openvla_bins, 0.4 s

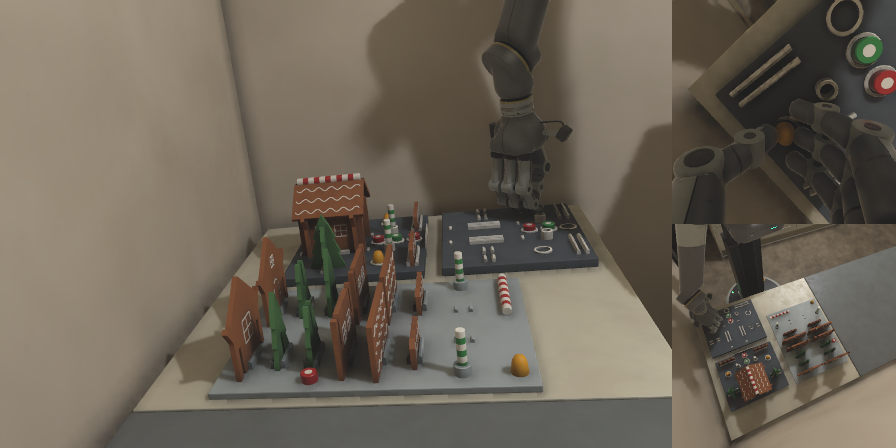R 378 -51 1302, 22 90 37, -73 40 -55, 14, tips 0 -18 175, 30 14 177, 0 19 178, -30 14 177. Base. Camera 446, -13 -94 -30

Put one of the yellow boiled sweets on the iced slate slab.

127 131 128 124 126 131 0 128 128 128 128 128 128 128 127 127 128 128 128 128 128 128
